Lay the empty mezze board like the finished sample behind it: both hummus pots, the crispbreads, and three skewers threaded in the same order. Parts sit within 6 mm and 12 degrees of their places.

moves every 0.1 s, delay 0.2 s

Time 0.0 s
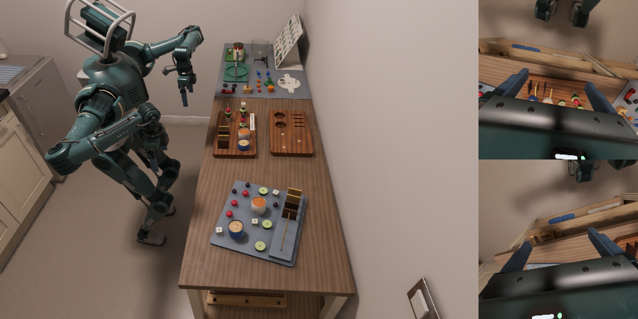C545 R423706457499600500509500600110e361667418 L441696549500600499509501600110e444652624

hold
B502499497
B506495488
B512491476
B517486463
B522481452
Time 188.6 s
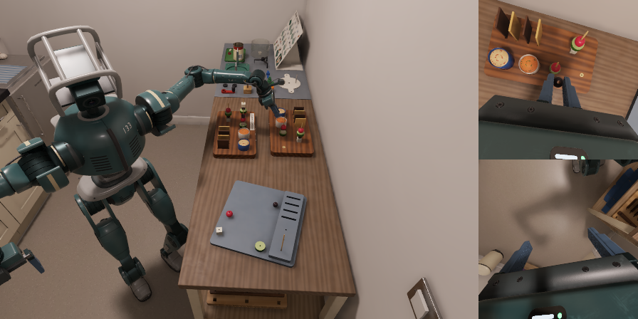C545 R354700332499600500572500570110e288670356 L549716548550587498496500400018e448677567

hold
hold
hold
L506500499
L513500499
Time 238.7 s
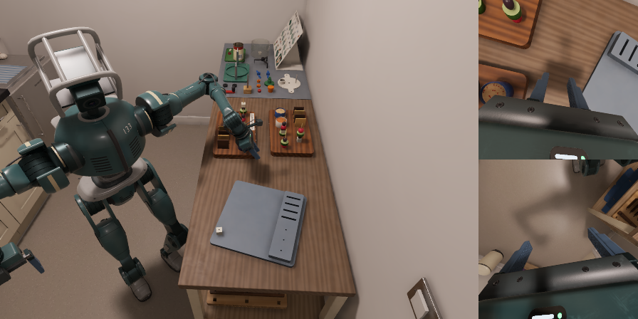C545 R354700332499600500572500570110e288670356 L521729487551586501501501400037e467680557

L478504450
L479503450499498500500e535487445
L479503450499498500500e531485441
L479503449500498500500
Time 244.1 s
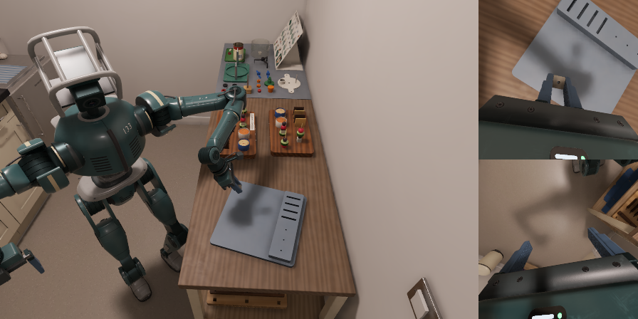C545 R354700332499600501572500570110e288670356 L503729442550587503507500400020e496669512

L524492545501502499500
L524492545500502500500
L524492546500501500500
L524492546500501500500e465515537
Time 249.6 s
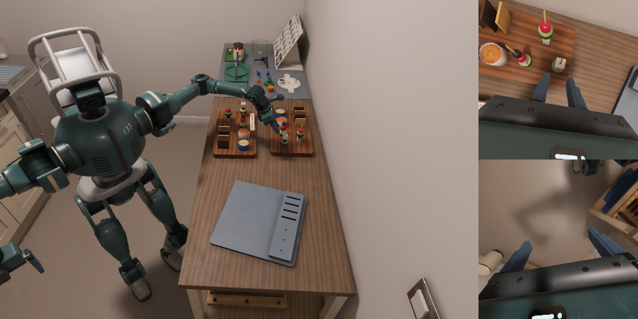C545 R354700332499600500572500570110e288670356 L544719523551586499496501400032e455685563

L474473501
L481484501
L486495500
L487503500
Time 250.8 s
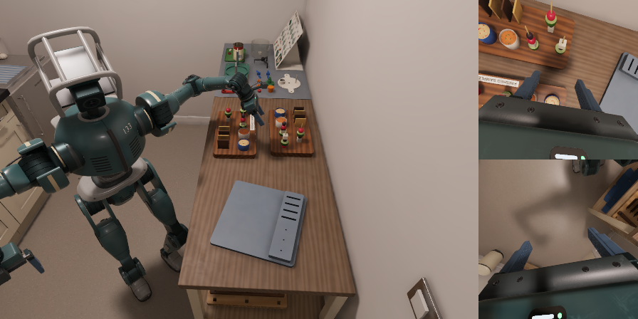C545 R354700332499600500572500570110e288670356 L527706524551586499496501400069e445689567

hold
hold
hold
hold
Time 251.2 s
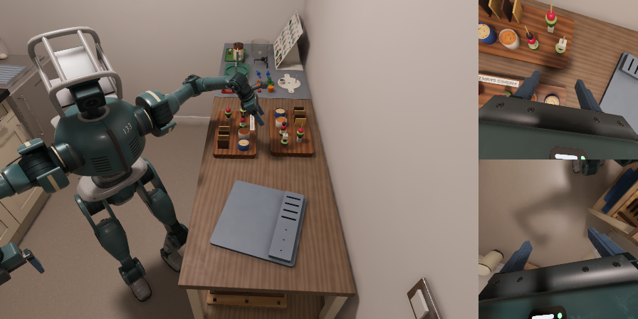C545 R354700332499600500572500570110e288670356 L527706524551586499496501400069e445689567

done
